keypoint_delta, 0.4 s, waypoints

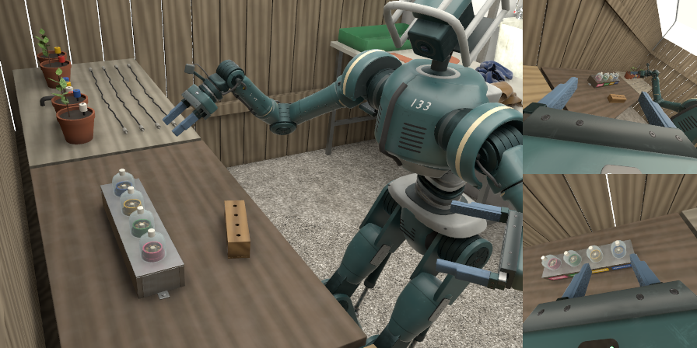R -217 571 1249, -72 58 -38, -46 1 89, 70. L 315 466 641, -90 7 44, 40 -32 86, 110. Base. Camera 825, 2 50 87, 100 -4 0

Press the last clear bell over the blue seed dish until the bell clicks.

R510496504501501500501502500 L500500500 B500501500
